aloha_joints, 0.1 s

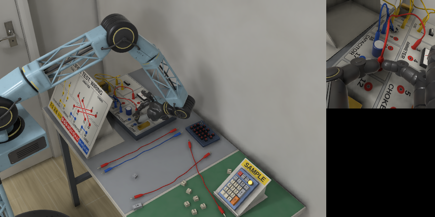R joints 13 66 -9 87 51 84 -82, 661 -6 64, -29 82 -49, 90 40 14, 3, tips 0 -14 158, 30 102 174, 0 12 162, -30 94 176. Torso joints 579. Base. Camera -204 -1207 1358, 49 58 -65, 76 -64 1
[0.218, 1.148, -0.163, 1.527, 0.888, 1.469, -1.433, 0.02, 0.000, -0.014, 0.158, 0.030, 0.102, 0.174, 0.000, 0.012, 0.162, -0.030, 0.094, 0.176, 0.579, 0.000, 0.000, 0.000]

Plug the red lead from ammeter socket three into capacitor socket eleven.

[0.168, 1.090, -0.202, 1.602, 0.912, 1.338, -1.458, 0.00, 0.000, -0.004, 0.151, 0.030, 0.107, 0.170, 0.000, -0.004, 0.152, -0.030, 0.094, 0.176, 0.581, 0.000, 0.000, 0.000]
